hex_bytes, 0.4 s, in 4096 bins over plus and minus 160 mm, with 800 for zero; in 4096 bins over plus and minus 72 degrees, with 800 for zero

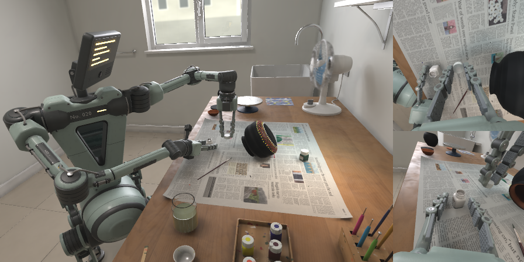R 21 504 964, 57 34 74, 79 0 -61, 52. L 107 450 965, -1 100 0, 98 1 -21, 26. Camera 1283, -3 41 91, 100 6 0

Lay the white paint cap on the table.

84B8036F38008008008D580E8689C8800800800DC0
